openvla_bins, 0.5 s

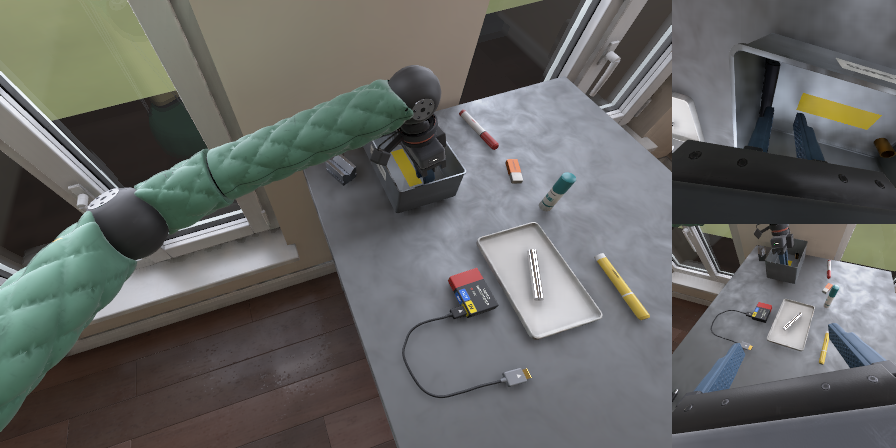R 421 128 311, -40 -28 87, 72 -69 10, 110. L 186 -97 703, 31 52 80, -29 -74 60, 27. Camera 604, -6 -52 -85

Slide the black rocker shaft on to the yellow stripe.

128 128 128 128 128 128 255 129 133 126 124 131 126 0
